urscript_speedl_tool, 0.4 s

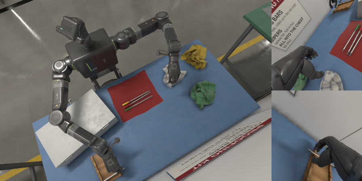R -182 1085 -69, 9 99 -15, 50 -17 -85, 26, tips 15 27 124, 23 68 125, 6 67 126, -10 40 66, -22 39 59. L 178 977 498, -1 100 0, -5 0 100, 60, tips 15 -9 124, 21 -84 126, 4 -85 125, -12 -85 122, -27 -83 111. Base. Camera 2019, -6 92 38, 100 6 0

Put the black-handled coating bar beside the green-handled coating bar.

speedl(in_tool([-0.186, 0.058, 0.021, -0.07, -0.01, -0.01]), a=5) # right
rq_move(186) # right
set_thumb([0.000, 0.000, 0.000]) # right
set_index([0.000, 0.000, 0.000]) # right
set_middle([0.000, 0.000, 0.000]) # right
set_ring([0.000, 0.000, 0.000]) # right
set_little([0.000, 0.000, 0.000]) # right
speedl(in_tool([0.000, 0.000, 0.000, 0.00, 0.00, 0.00]), a=5) # left
rq_move(96) # left
set_thumb([0.000, 0.000, 0.000]) # left
set_index([0.000, 0.000, 0.000]) # left
set_middle([0.000, 0.000, 0.000]) # left
set_ring([0.000, 0.000, 0.000]) # left
set_little([0.000, 0.000, 0.000]) # left
set_base([0.000, 0.000, 0.000])
